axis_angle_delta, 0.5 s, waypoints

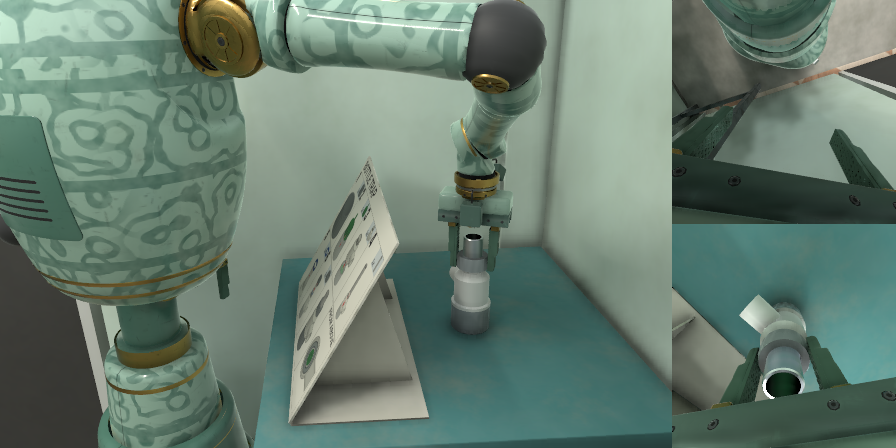R 293 -466 125, 0 0 -100, 13 -99 0, 50. L 202 78 -3, 0 -1 -100, 0 100 -1, 110. Base. Camera -561 -718 537, 80 48 -36, 50 -86 -4

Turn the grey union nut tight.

right position: -0.1 0.0 -1.3; rotation: 0.00 0.01 -1.00 60.3; gripper: 4.0
left position: 0.1 -0.1 0.0; rotation: 0.88 0.44 -0.17 0.4
base: 0.0 0.0 0.0
